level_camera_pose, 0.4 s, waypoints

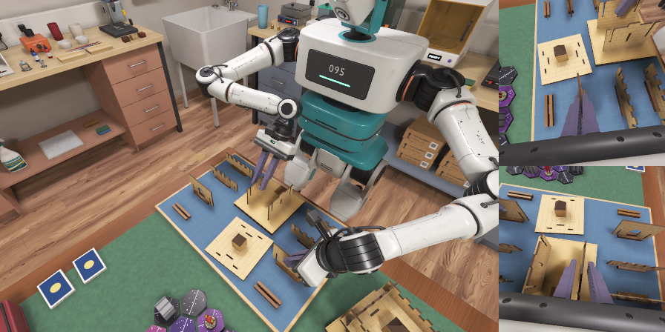R 21 643 571, -36 86 -37, -72 0 70, 25. L 96 658 314, -36 86 35, 70 0 71, 4. Base. Camera 730, -1 70 71, 100 2 0
R505661393464586463428500570025 L524664329464586535570500571004 B500500500

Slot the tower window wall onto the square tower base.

R503648393473586457415500552025 L523654333464586535570500571000
